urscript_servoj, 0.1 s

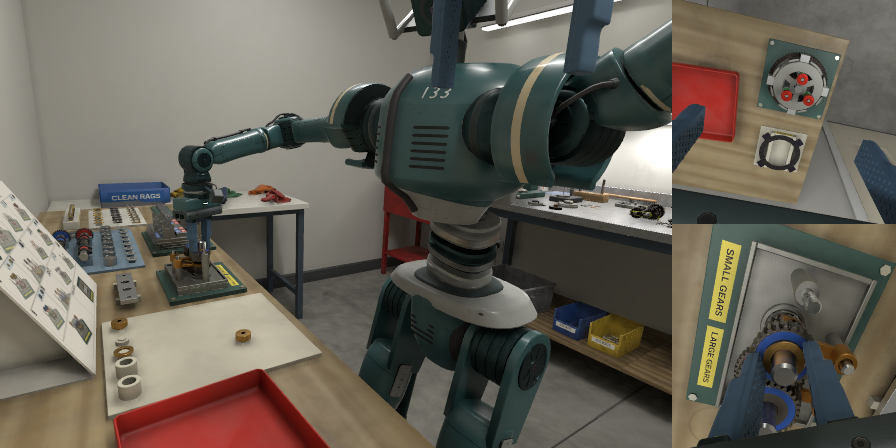R joints 55 86 -69 107 83 -77 81, 367 -449 100, 0 0 -100, 86 51 0, 29. L joints 5 126 29 117 -43 98 -141, 289 300 433, 0 0 -100, 0 100 0, 110. Torso joints 476. Base. Camera 564 515 379, -50 -83 -23, -86 51 3
servoj([0.9646, 1.5016, -1.2102, 1.8704, 1.4559, -1.3468, 1.4102]) # right
rq_move(188) # right
servoj([0.0846, 2.1921, 0.5049, 2.0480, -0.7419, 1.7184, -2.4593]) # left
rq_move(0) # left
set_torso([0.476])
set_base([0.000, 0.000, 0.0000])

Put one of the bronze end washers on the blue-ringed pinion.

servoj([0.9672, 1.4981, -1.2076, 1.8631, 1.4646, -1.3570, 1.4040]) # right
rq_move(165) # right
set_base([0.000, 0.000, 0.0001])
